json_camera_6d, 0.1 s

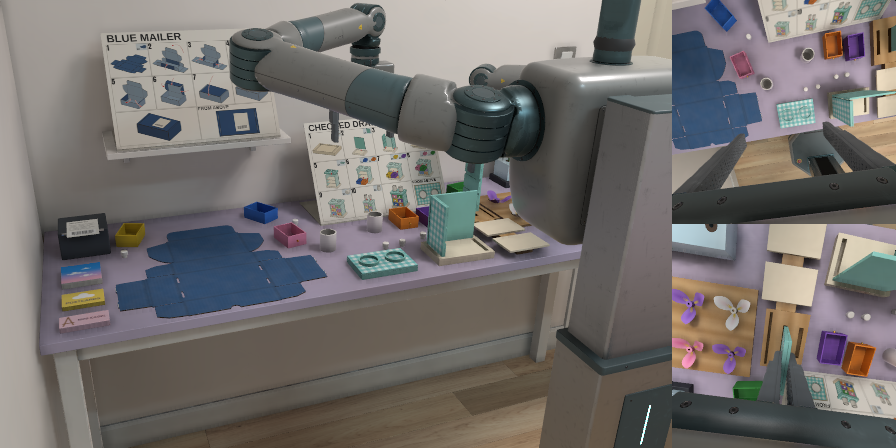R 401 -164 1931, -2 92 40, -93 12 -34, 9. L 64 -212 1572, -1 92 39, 95 -12 30, 128. Base. Camera 762, 1 -92 -39
{"right": {"position": [0.401, -0.164, 1.931], "rotation": [0.357, 0.378, -0.854, -0.934, 0.124, -0.336], "gripper": 0.009}, "left": {"position": [0.064, -0.212, 1.572], "rotation": [-0.326, -0.375, 0.868, 0.945, -0.118, 0.304], "gripper": 0.128}, "base": [0.000, 0.000, 0.000]}

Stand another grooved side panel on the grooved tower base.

{"right": {"position": [0.401, -0.175, 1.889], "rotation": [0.357, 0.377, -0.854, -0.934, 0.124, -0.335], "gripper": 0.000}, "left": {"position": [0.064, -0.212, 1.572], "rotation": [-0.326, -0.375, 0.868, 0.945, -0.117, 0.304], "gripper": 0.128}, "base": [0.000, 0.000, 0.000]}
